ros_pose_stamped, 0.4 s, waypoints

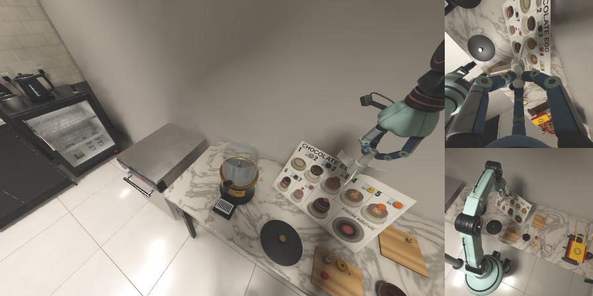R 528 46 453, 13 0 -99, 48 -87 7, 15, tips 0 -14 147, 12 7 146, -16 9 146. Base. Camera 44 253 744, 63 38 -68, 52 -86 0
pose: {position: {x: 0.5276, y: 0.0459, z: 0.4530}, orientation: {x: 0.966, y: 0.251, z: 0.063, w: 0.018}}
gripper: {position: 0.0154}
thumb: {thumb_x: 0.0000, thumb_y: -0.0141, thumb_z: 0.1466}
index: {index_x: 0.0123, index_y: 0.0072, index_z: 0.1462}
middle: {middle_x: -0.0163, middle_y: 0.0094, middle_z: 0.1462}
base: {forward: 0.0000, left: 0.0000, turn_left: 0.000}

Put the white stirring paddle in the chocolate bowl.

pose: {position: {x: 0.5276, y: 0.0458, z: 0.4532}, orientation: {x: 0.966, y: 0.251, z: 0.063, w: 0.018}}
gripper: {position: 0.0005}
thumb: {thumb_x: -0.0020, thumb_y: 0.0009, thumb_z: 0.1386}
index: {index_x: -0.0048, index_y: -0.0038, index_z: 0.1352}
middle: {middle_x: 0.0021, middle_y: -0.0025, middle_z: 0.1358}
base: {forward: -0.0078, left: 0.0697, turn_left: 0.001}
